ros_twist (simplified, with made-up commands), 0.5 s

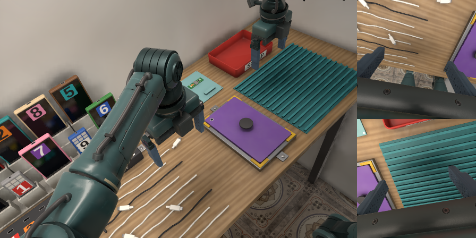R 534 -265 113, 0 0 -100, 0 -100 0, 110. L 458 144 169, 0 0 -100, 0 -100 0, 110. Base. Camera 149 310 655, 56 -33 -76, -65 -74 -16

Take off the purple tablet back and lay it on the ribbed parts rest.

right_twist: {linear: {x: 0.000, y: 0.000, z: 0.000}, angular: {x: 0.00, y: 0.00, z: 0.00}}
right_gripper: {position: 0.110}
left_twist: {linear: {x: 0.000, y: 0.000, z: 0.000}, angular: {x: 0.00, y: 0.00, z: 0.00}}
left_gripper: {position: 0.110}
cmd_vel: {linear: {x: 0.144, y: 0.117}, angular: {z: -0.034}}
